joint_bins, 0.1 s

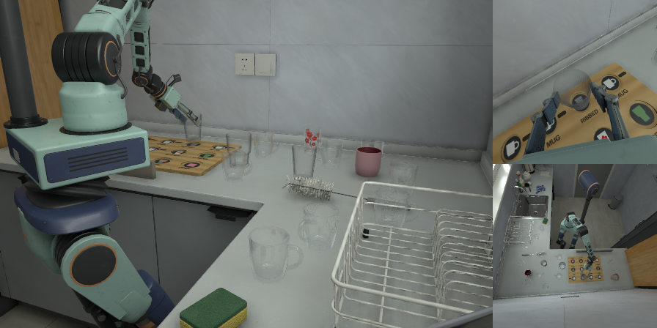R joints -44 57 14 87 83 -38 -57, 564 476 115, 71 11 -69, 15 -99 0, 73. Torso joints 380. Base. Camera -273 -868 447, 61 73 -31, 76 -65 -1

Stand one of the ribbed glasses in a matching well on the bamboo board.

128 130 127 127 126 128 130 106 128 128 128 128
